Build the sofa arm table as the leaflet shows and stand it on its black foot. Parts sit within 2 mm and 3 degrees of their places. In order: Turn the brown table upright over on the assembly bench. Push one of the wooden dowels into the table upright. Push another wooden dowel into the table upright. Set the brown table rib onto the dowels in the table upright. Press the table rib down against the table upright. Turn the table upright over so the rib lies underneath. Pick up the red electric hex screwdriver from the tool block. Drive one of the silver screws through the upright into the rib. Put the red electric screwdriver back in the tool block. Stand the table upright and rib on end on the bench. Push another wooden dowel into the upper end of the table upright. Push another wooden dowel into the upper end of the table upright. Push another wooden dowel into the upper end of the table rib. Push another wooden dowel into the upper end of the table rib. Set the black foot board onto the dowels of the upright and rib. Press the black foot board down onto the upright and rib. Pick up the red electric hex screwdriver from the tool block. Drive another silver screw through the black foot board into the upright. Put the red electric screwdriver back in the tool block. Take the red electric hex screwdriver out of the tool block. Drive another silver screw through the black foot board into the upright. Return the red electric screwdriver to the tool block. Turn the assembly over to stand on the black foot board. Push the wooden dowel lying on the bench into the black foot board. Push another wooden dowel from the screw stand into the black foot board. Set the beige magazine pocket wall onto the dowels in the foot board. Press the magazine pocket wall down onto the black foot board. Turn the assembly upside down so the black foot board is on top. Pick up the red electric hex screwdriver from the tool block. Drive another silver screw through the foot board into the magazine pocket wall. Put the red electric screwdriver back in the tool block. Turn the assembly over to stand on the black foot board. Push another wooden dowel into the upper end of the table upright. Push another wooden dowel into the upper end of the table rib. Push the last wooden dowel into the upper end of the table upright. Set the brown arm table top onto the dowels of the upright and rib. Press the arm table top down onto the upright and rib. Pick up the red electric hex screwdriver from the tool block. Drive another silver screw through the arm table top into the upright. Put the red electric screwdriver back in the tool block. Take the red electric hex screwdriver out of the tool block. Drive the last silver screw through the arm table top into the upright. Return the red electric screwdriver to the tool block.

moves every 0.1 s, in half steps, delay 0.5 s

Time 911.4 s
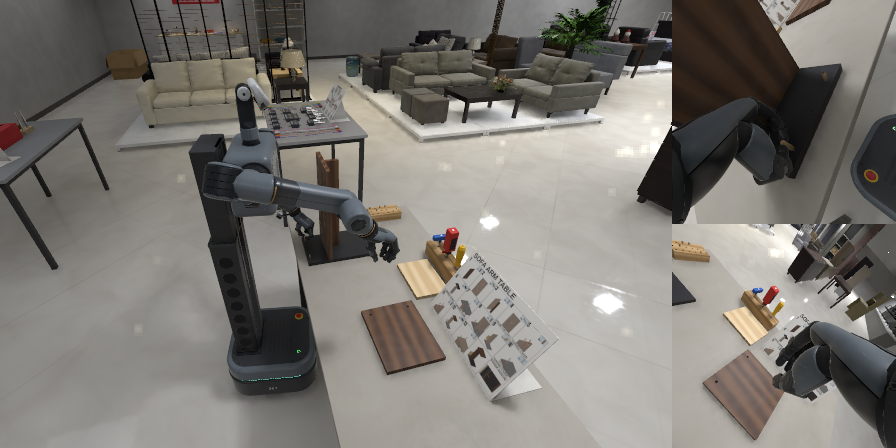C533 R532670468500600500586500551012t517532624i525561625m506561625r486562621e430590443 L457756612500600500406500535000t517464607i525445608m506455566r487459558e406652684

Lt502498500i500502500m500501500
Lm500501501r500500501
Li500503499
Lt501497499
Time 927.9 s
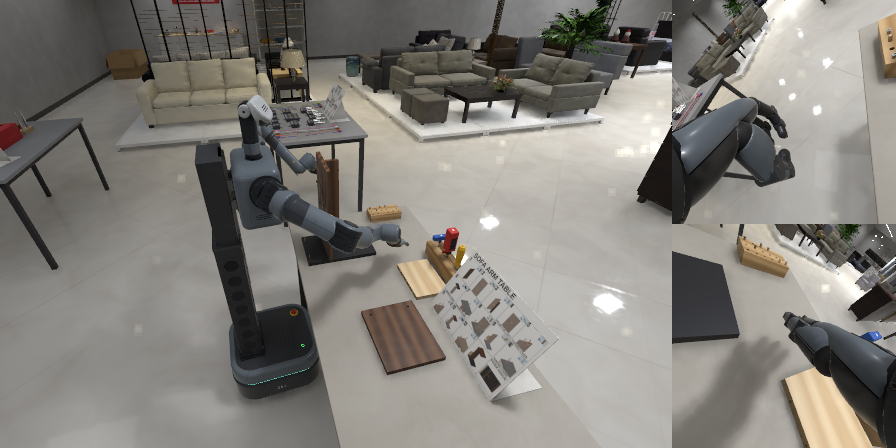C533 R562747561486599500557508582028t558603574i533643596m506652602r478644597e506656478 L478728702500600500438500421007t517470607i525437609m506456575r487460567e389626686

R561500439496528518500
R538500464496518510500
R512500488498506502500
hold
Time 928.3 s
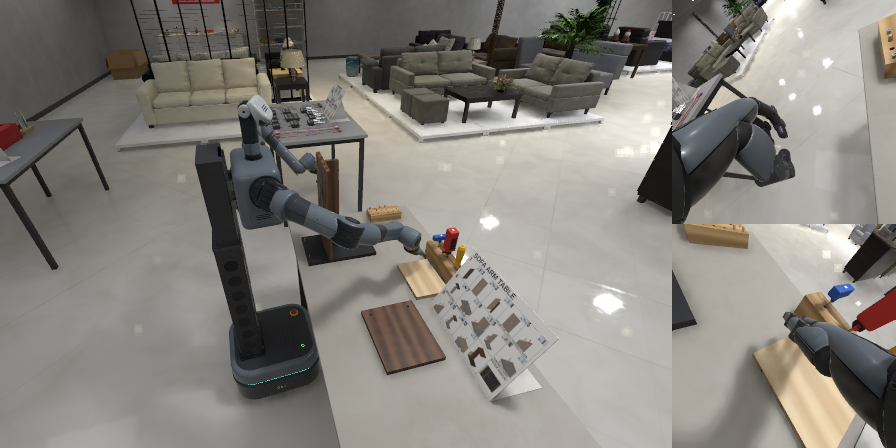C533 R574746548473596500570520569028t558603574i533643596m506652602r478644597e508656481 L478728702500600500438500421007t517470607i525437609m506456575r487460567e389626686

hold
R508508500
R518518502
R518524502
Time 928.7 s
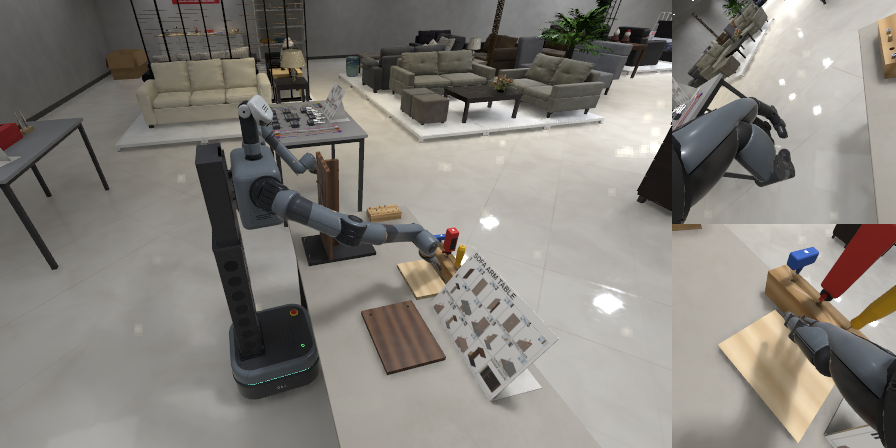C533 R585746539463593503578529556028t558603574i533643596m506652602r478644597e510659488 L478728702500600500438500421007t517470607i525437609m506456575r487460567e389626686

R516522502
R510518500
R504516500
R502516500r500501498
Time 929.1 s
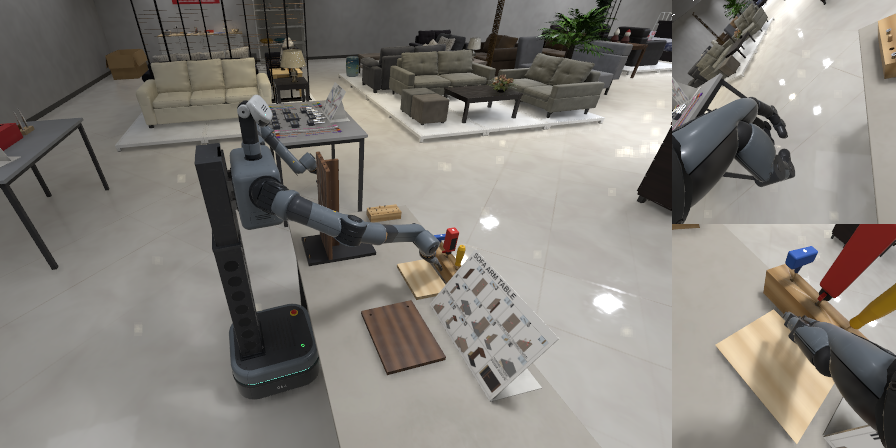C533 R586747538464593503578529556028t558603574i533643596m506652602r478644597e510659489 L477728702500600500438500421007t517470607i525437609m506456575r487460567e389626686

R502516500
R500512498
R496508500
R492504498r500501500
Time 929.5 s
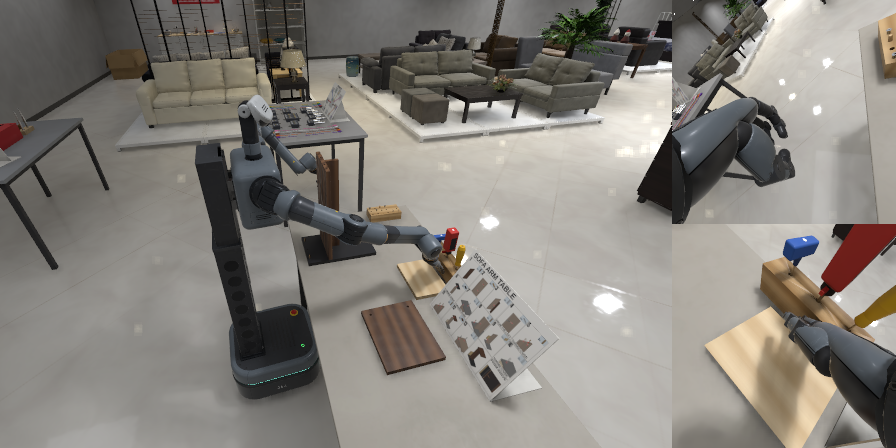C533 R589752539463593503578529556028t558603574i533643596m506652602r478644598e511664497 L478728702500600500438500421007t517470607i525437609m506456575r487460567e389626686

R486502496e500490478
R482500494
R478498494r500500499
R472500492
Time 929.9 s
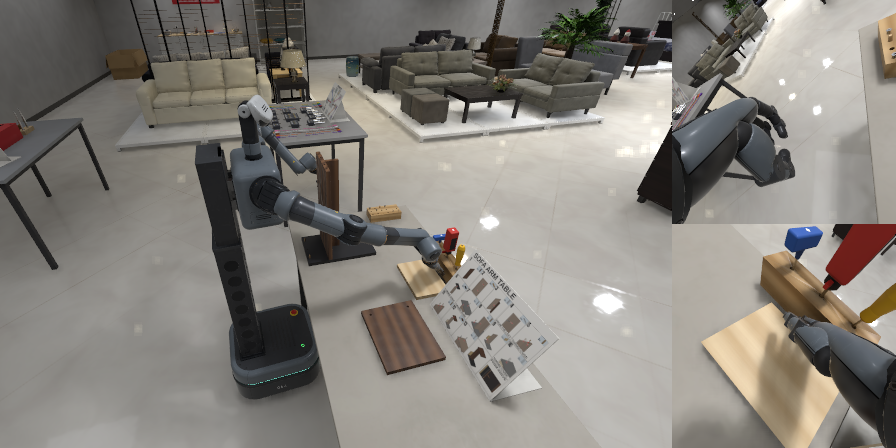C533 R589755539464593503578529556028t558603574i533643596m506652602r478644596e511666499 L478728702500600500438500421007t517470607i525437609m506456575r487460567e389626686

R466502490
R458502488r500500499
R450502486m500498502
R444502487
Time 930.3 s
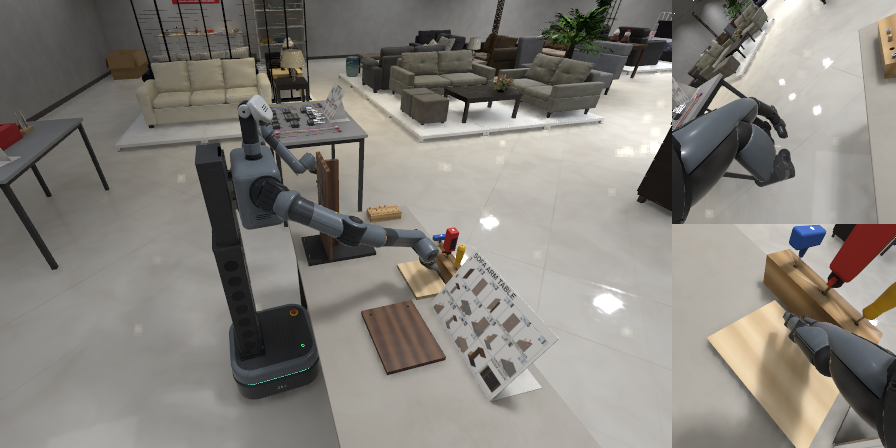C533 R585755538464593503578528556029t558603574i533643596m506654600r478645597e510663493 L478728703500600500438500421007t517470607i525437609m506456575r487460567e389626686

R440502487m500498502r500501498e480472452
R438502485m500498502
R440502485m500498503r500502497
R440502485m500498503r500502496
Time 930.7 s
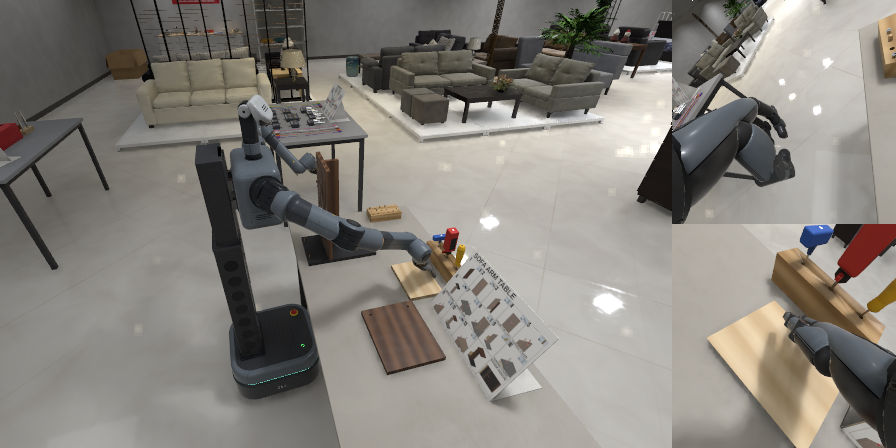C533 R578755536464593503578528556029t558603574i533643596m506654600r478644598e508661485 L478728703500600500438500421007t517470607i525437609m506456575r487460567e389626686

R440502485r500502496
R438502483m500498502r500502496
R440502483r500503494
R440504485r500503493
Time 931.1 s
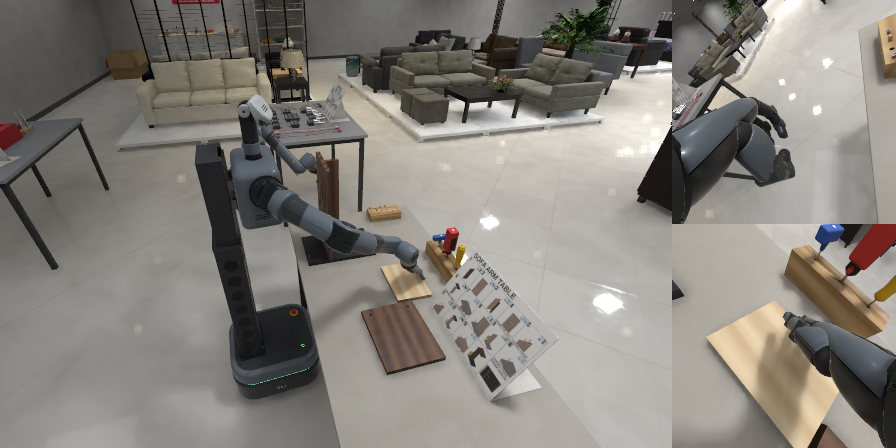C533 R565755533465593503578528556028t558603574i533643596m506653601r478643599e504655474 L478728702500600500438500421007t517470607i525437609m506456575r487460567e389626686

R440504485r499504492
R442502485498498502500r500503496
R448502486r500499502
R458502488r500498504e488486488
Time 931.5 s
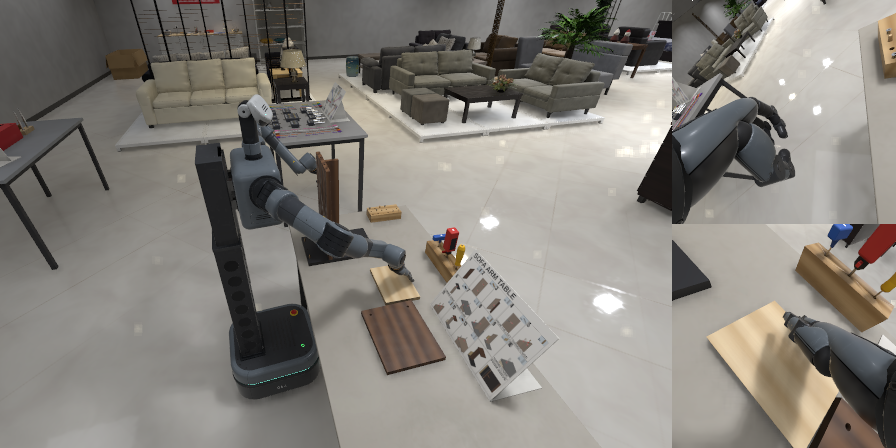C533 R550755529464593503578528556028t558603574i533643596m506653601r478643598e496650463 L478728702500600500438500421007t517470607i525437609m506456575r487460567e389626686

R470502492m500497504r500496505e492488492
R484502496
hold
hold
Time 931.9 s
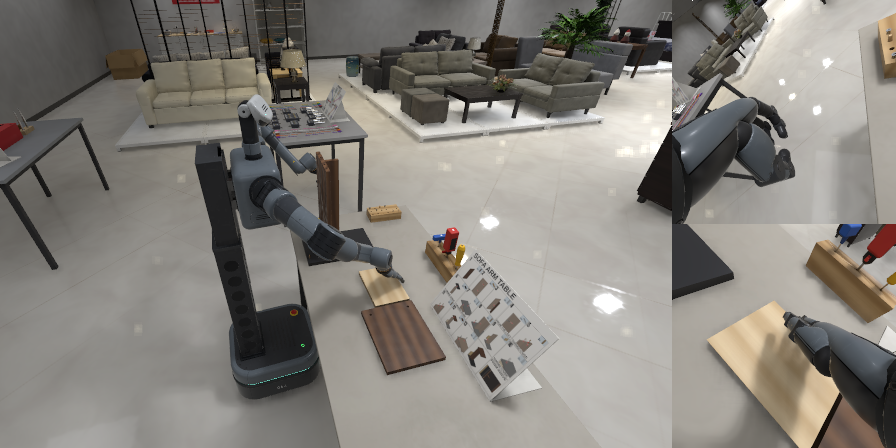C533 R539755526464593503578528556029t558603574i533643596m506654600r478648591e492648458 L478728702500600500438500421007t517470607i525437609m506456575r487460567e389626686

R506500500498500508500m500497503
R512494500496498512500
R516492502494496514500
R518490504496494514500m500497503
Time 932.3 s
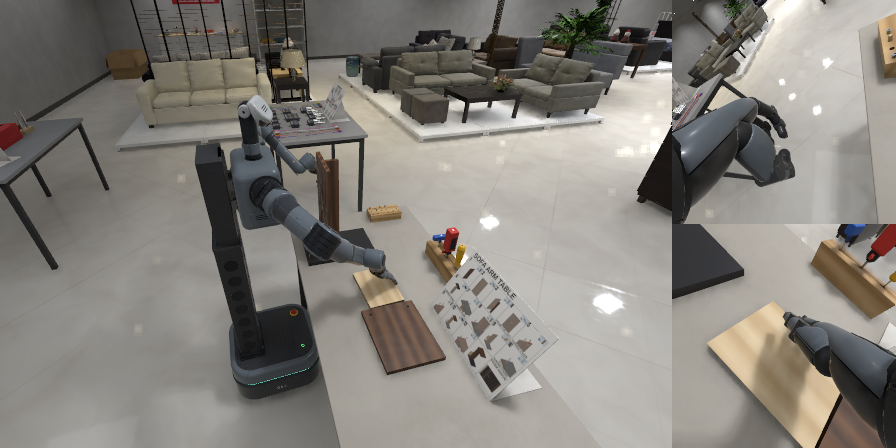C533 R534755525464593503578528556029t558603574i533643596m506654601r478645596e489646456 L478728702500600500438500421007t517470607i525437609m506456575r487460567e389626686

R516488506496494514500m500498502
R516486504496496514500m500501499
R512484504496500516500m500502498
R508484504494502520500m500502498
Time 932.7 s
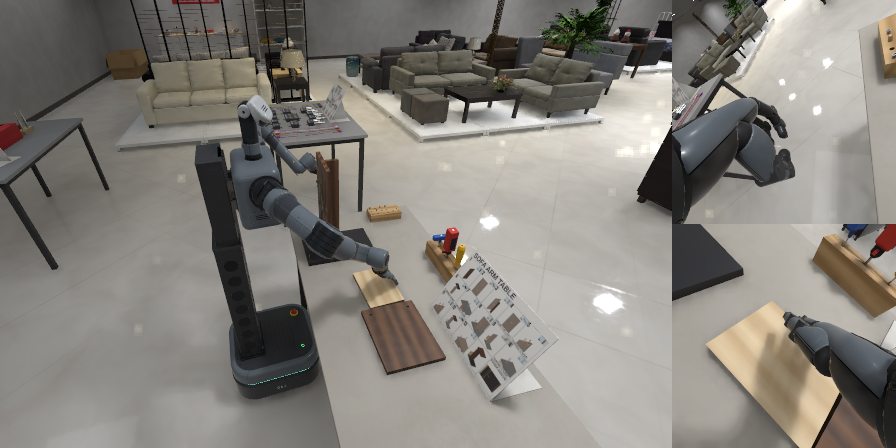C533 R536754524458591500575535556028t558603574i533643596m506652602r478644597e492645458 L478728702500600500438500421007t517470607i525437609m506456575r487460567e389626686

R504486506494502520500
R498488504494504518500m500501499
R490492502496506510500
R480498500498510504500
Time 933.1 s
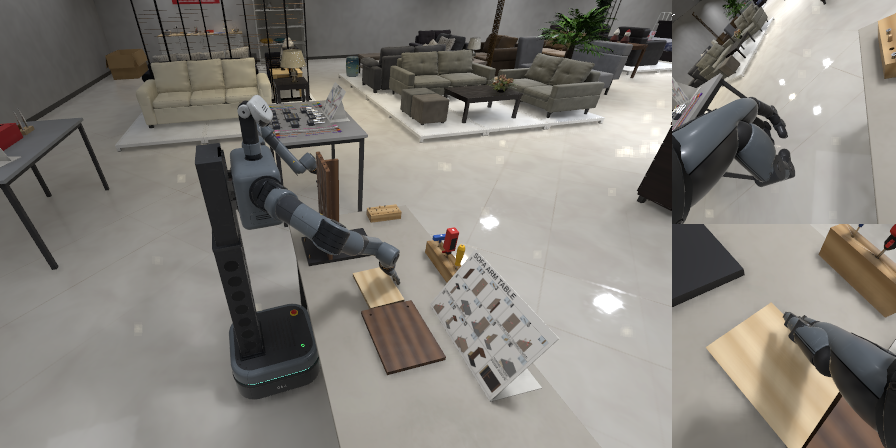C533 R539751525448585496569544557028t558603574i533643596m506652603r478644597e496646462 L478728702500600500438500421007t517470607i525437609m506456575r487460567e390626686

R472500498500510502500
R468502498500508500500e488484486
R462502498500508500500m500499501
R456500498500506500500
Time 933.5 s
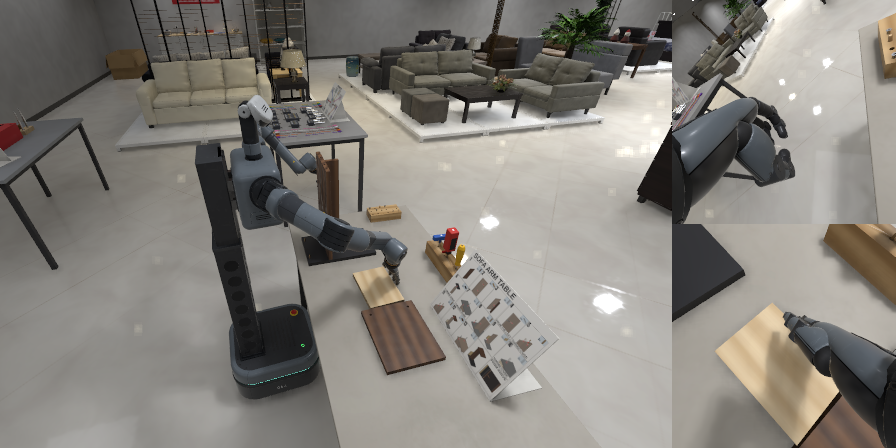C533 R538749526438578494564555554028t558603574i533643596m506653602r478644597e498646465 L478728702500600500438500421007t517470607i525437609m506456575r487460567e389626686

R452502496500506500500
R454500498
R454500498500504502500
R458502498500504502500r500498502
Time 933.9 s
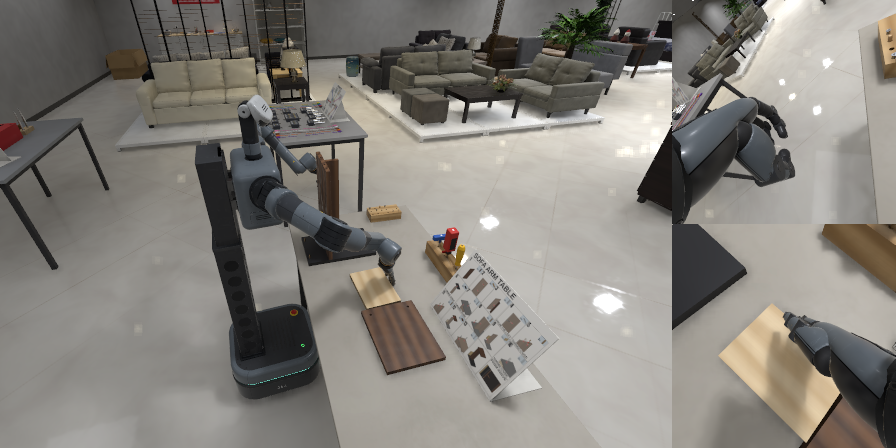C533 R532748526437578499567555549029t558603574i533643596m506654601r478645596e496644463 L478728702500600500438500421007t517470607i525437609m506456575r487460567e389626686

R474502498
R490500500
R498500500
hold
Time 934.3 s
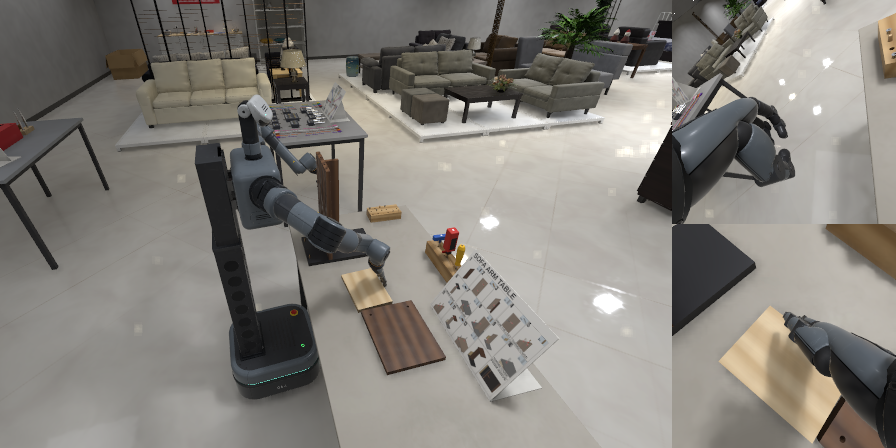C533 R522748526438578501570555546028t558603574i533643596m506653601r478645596e492641459 L478728702500600500438500421007t517470607i525437609m506456575r487460567e389626686

hold
Rr500498502 B499500500
B498500500
B496500500
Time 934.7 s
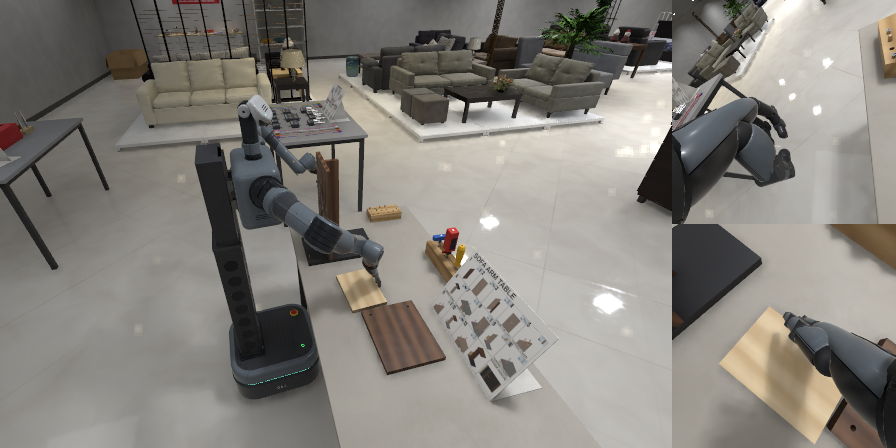C533 R518748526437578502570555545028t558603574i533643596m506653602r478645596e490640456 L478728702500600500438500421007t517470607i525437609m506456575r487460567e389626686

Rr500498503 B494500500
B493500500
B492500500
B491500500
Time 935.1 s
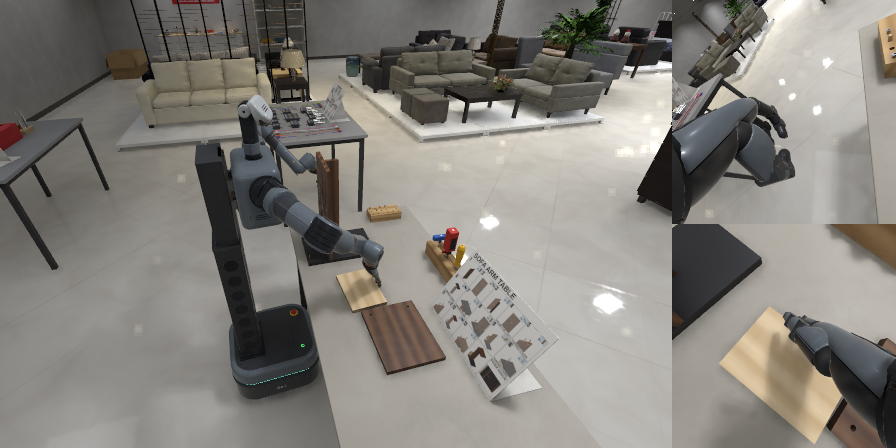C533 R518749526437578502570555545028t558603574i533643596m506653602r478644596e489640456 L477728702500600500438500421007t517470607i525437609m506456575r487460567e389626686

B491500500
B491500500
B490500500
Rr500499501 B490500500
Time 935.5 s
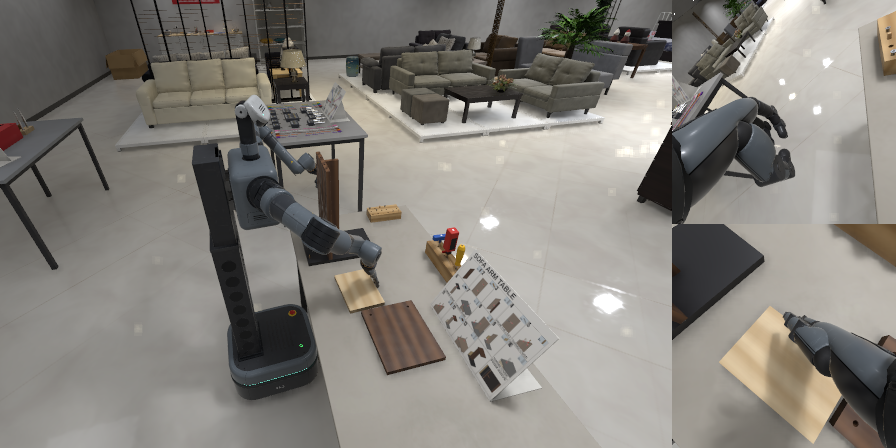C533 R515748525437578502570555546028t558603574i533643596m506653602r478644597e487640456 L475728702500600500438500421007t517470607i525437609m506456575r487460567e387626685

B490500500
B491500500
B492500500
B493500500
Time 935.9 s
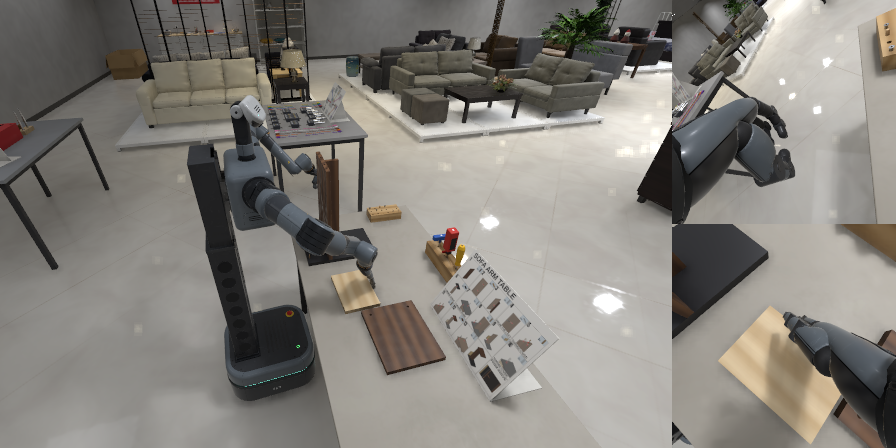C533 R511748523437578502570555546028t558603574i533643596m506653602r478644597e482640454 L470728700500600500438500421007t517470607i525437609m506456575r487460567e382626683

B495500500
B496500500
hold
Rr500498502
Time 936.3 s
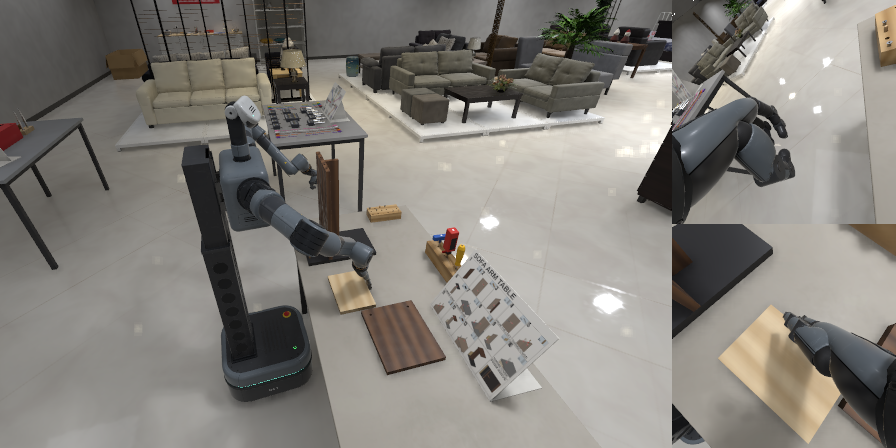C533 R507748522437578502570555546028t558603574i533643596m506653602r478644597e479640453 L467728699500600500438500421007t517470607i525437609m506456575r487460567e379626682

B499500500
B497500500
B496500500
B495500500
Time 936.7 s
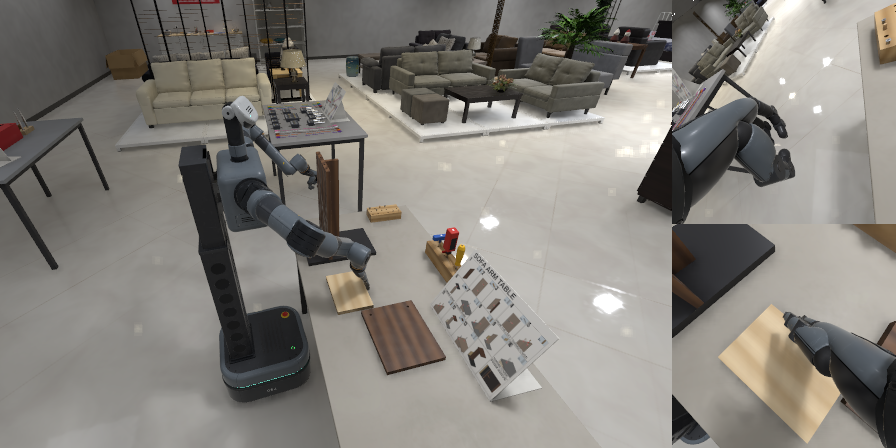C533 R505748521437578502570555546028t558603574i533643596m506653601r478644597e477640452 L465728698500600500438500421007t517470607i525437609m506456575r487460567e377626682

B493500500
Rr500499501 B492500500
B491500500
B490500500
